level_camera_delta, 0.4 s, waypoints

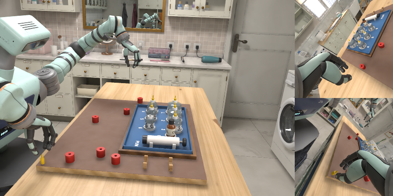R -271 358 579, 0 100 0, 43 0 90, 20, tips 13 23 104, 18 55 105, 3 56 105. L -66 238 1139, 0 100 0, -91 0 41, 17, tips 12 -25 104, 18 -55 106, 3 -54 105. Base. Camera 425, 1 33 94, 100 -4 0

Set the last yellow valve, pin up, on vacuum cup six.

R500509499500500500494t500505500i500495500m500496500 L500500499500500500499t500500500i500500500m500501499 B500500500
